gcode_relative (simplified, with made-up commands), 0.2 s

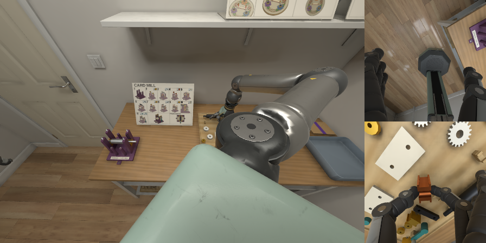R 202 -674 70, 3 -2 -100, 98 -19 4, 15, tips 0 -18 144, 23 85 142, 0 14 146, -23 88 141. L 594 191 373, 0 0 -100, 0 -100 0, 126, tips 0 76 145, 23 -74 147, 0 -74 147, -23 -74 147. Base. Head -54 48. Camera 100 -67 704, 39 -54 -75, -81 -59 0

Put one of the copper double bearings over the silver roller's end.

T1 G91 G1 X24.7 Y38.6 Z10.2 A0.0 B-0.1 C2.6 S0.5
T1 M100 (index) 0.0 -1.5 0.4
T1 M100 (ring) 0.0 0.6 -1.0
T2 G91 G1 X-0.4 Y0.0 Z0.2
